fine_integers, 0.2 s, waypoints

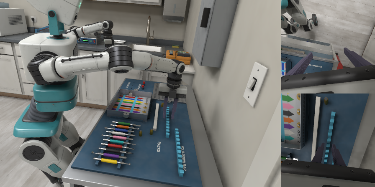R 595 -234 50, 0 0 -100, 94 -35 0, 30. L 329 400 160, 0 0 -100, 0 100 0, 128. Base. Camera 246 -973 533, 23 88 -42, 97 -22 7
59488,-23437,5046,-25782,-17930,-16,3039,32924,40029,15955,11,-31405,42,12800,0,0,0

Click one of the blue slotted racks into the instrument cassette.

59487,-23349,3186,-25784,-17919,-42,3038,32886,40007,16036,12,-31405,38,12800,-35,5,-2
